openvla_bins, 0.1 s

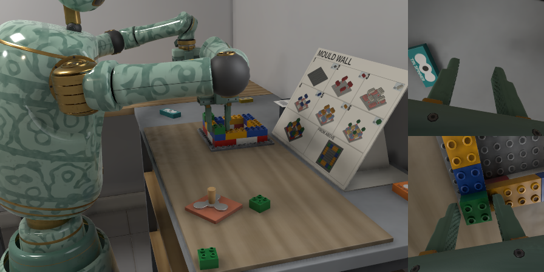R 42 -28 1205, 4 94 33, 97 -11 20, 41. L -59 -217 1616, 4 94 33, 97 -11 20, 41. Base. Camera 459, -3 -94 -34

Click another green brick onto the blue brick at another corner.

128 128 128 128 128 128 96 128 128 128 128 128 128 96 128 128 128
